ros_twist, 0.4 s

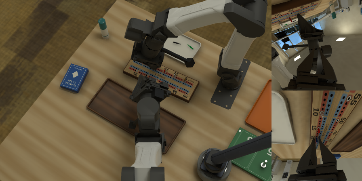R 307 -234 811, 31 9 -95, -28 96 0, 13. L 290 -123 927, 44 -89 -10, 76 31 58, 13. Camera -51 372 2055, 27 -36 -89, -89 -45 -9

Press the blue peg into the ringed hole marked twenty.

right_twist: {linear: {x: -0.002, y: -0.002, z: 0.027}, angular: {x: -0.01, y: 0.04, z: -0.02}}
right_gripper: {position: 0.013}
left_twist: {linear: {x: 0.024, y: -0.029, z: 0.025}, angular: {x: -0.03, y: -0.24, z: -0.21}}
left_gripper: {position: 0.013}
